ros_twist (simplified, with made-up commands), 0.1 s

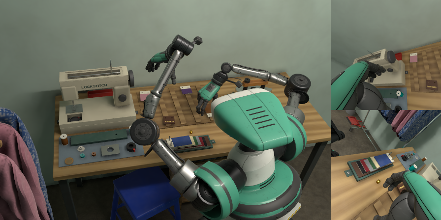R 486 -213 879, 2 2 -100, 0 100 2, 64, tips 15 8 124, 24 87 125, 6 87 125, -10 40 66, -22 39 60. L 548 20 1157, 0 0 -100, -100 0 0, 96, tips 15 12 123, 21 -106 124, 4 -106 125, -13 -107 122, -28 -104 102. Base. Camera -287 780 1986, 54 -50 -67, -65 -75 4

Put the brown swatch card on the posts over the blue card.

right_twist: {linear: {x: 0.000, y: 0.000, z: 0.000}, angular: {x: 0.00, y: 0.00, z: 0.00}}
right_gripper: {position: 0.064}
right_thumb: {thumb_x: 0.000, thumb_y: 0.000, thumb_z: 0.000}
right_index: {index_x: 0.000, index_y: 0.000, index_z: 0.000}
right_middle: {middle_x: 0.000, middle_y: 0.000, middle_z: 0.000}
right_ring: {ring_x: 0.000, ring_y: 0.000, ring_z: 0.000}
right_little: {little_x: 0.000, little_y: 0.000, little_z: 0.000}
left_twist: {linear: {x: 0.000, y: 0.000, z: 0.000}, angular: {x: 0.00, y: 0.00, z: 0.00}}
left_gripper: {position: 0.096}
left_thumb: {thumb_x: 0.000, thumb_y: 0.000, thumb_z: 0.000}
left_index: {index_x: 0.000, index_y: 0.000, index_z: 0.000}
left_middle: {middle_x: 0.000, middle_y: 0.000, middle_z: 0.000}
left_ring: {ring_x: 0.000, ring_y: 0.000, ring_z: 0.000}
left_little: {little_x: 0.000, little_y: 0.000, little_z: 0.000}
cmd_vel: {linear: {x: -0.020, y: -0.020}, angular: {z: -0.09}}
